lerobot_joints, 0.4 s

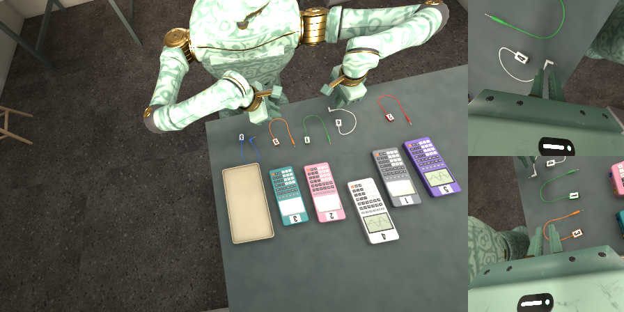R joints 118 15 -62 103 -106 98 148, 500 80 872, -14 57 -81, 99 9 -11, 12. L joints 148 70 -94 131 159 -127 33, 459 289 823, -1 0 -100, -97 -26 1, 11. Torso joints 30. Camera 883 18 1481, -37 -12 -92, 4 99 -14
{"right_j1.pos": 117.5, "right_j2.pos": 14.5, "right_j3.pos": -62.3, "right_j4.pos": 103.5, "right_j5.pos": -106.1, "right_j6.pos": 98.0, "right_j7.pos": 148.5, "right_grip.pos": 11, "left_j1.pos": 147.9, "left_j2.pos": 70.2, "left_j3.pos": -93.7, "left_j4.pos": 131.0, "left_j5.pos": 158.7, "left_j6.pos": -127.0, "left_j7.pos": 32.9, "left_grip.pos": 10, "t1.pos": 29.5}

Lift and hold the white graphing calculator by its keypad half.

{"right_j1.pos": 117.5, "right_j2.pos": 14.5, "right_j3.pos": -62.3, "right_j4.pos": 103.5, "right_j5.pos": -106.1, "right_j6.pos": 98.1, "right_j7.pos": 148.5, "right_grip.pos": 11, "left_j1.pos": 148.1, "left_j2.pos": 69.2, "left_j3.pos": -94.5, "left_j4.pos": 128.9, "left_j5.pos": 158.2, "left_j6.pos": -127.0, "left_j7.pos": 35.7, "left_grip.pos": 24, "t1.pos": 29.5}
